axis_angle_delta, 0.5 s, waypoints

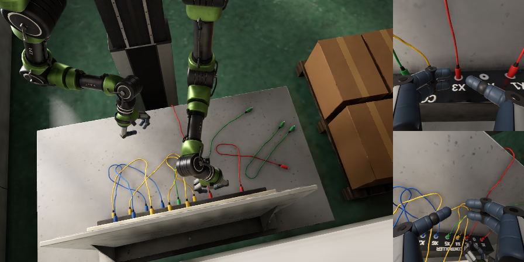R 225 -68 994, 12 22 -97, -53 84 13, 24, tips 0 -21 129, 12 20 131, -12 21 131. L 505 171 930, 18 -1 -98, 13 99 1, 24, tips 0 21 129, 12 -20 131, -12 -20 130. Base. Camera 737 67 2153, -37 7 -93, 19 98 0

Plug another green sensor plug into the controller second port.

right position: -10.1 14.7 -7.8; rotation: 0.44 0.46 -0.77 19.3; gripper: 2.4; thumb: 0.0 0.0 0.0; index: 0.0 0.1 0.0; middle: 0.0 0.0 0.0
left position: -9.4 1.7 11.1; rotation: -0.21 -0.46 -0.87 34.6; gripper: 2.4; thumb: 0.0 0.0 0.1; index: 0.0 0.0 0.0; middle: 0.0 -0.1 0.0
